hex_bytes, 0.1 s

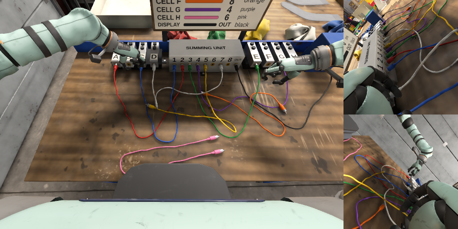R 321 383 318, -29 96 4, -94 -29 14, 14, tips 14 21 91, 14 58 92, 5 36 62. L -146 433 425, 0 100 0, -97 0 -24, 13, tips 14 -21 90, 15 -58 92, 6 -36 63. Base. Head 0 57. Camera 527, 0 89 45, 100 0 0

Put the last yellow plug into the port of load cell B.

7FE7F9800800800800D438008008008008008008008008008017FA7FF800800800D57800800800800800800800800800800800800800800
